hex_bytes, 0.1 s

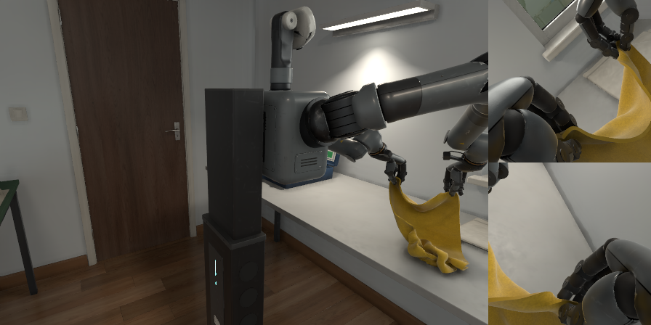R 722 352 926, 1 100 3, 31 -3 95, 0, tips 17 44 121, 25 60 125, 6 61 124, -13 55 121. L 567 342 1012, 16 99 5, -93 17 -32, 0, tips 18 -45 120, 25 -60 124, 6 -61 125, -13 -55 121. Base. Camera 561, 0 26 97, 100 0 0

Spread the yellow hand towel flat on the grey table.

83084078C7D47F784AFFF8008008008008008008008008008008008007827D079C8117F9810FFF800800800800800800800800800800800800800800800
